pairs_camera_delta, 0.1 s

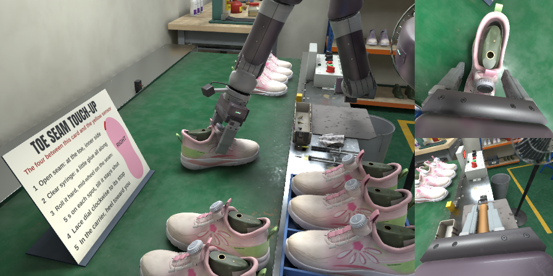R 451 -155 1169, 24 -4 97, 97 10 -24, 22. L 26 9 985, -37 87 33, -26 -44 86, 84. Base. Camera 512, 0 -89 -46

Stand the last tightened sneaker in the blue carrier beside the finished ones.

R: position x=+0 y=+0 z=+0 rotation rx=+0.2 ry=+0.0 rz=+0.0 grip=-10 | L: position x=-5 y=+12 z=+5 rotation rx=+0.1 ry=-0.1 rz=+0.4 | base forward=+0 left=+0 turn_left=+0.0
